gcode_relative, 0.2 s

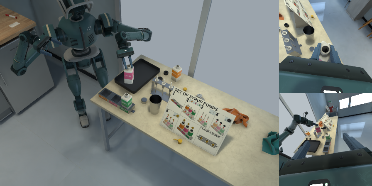R 320 -211 444, 64 73 -23, 75 -67 -3, 110. L 532 212 323, 75 -3 -66, -6 -100 -1, 29. Base. Camera 1696 -224 1420, -62 27 -74, 39 92 1

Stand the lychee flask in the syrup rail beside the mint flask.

T2 G91 G1 X-2.5 Y-41.3 Z-24.6 A0.1 B-0.1 C-7.0 S23.0
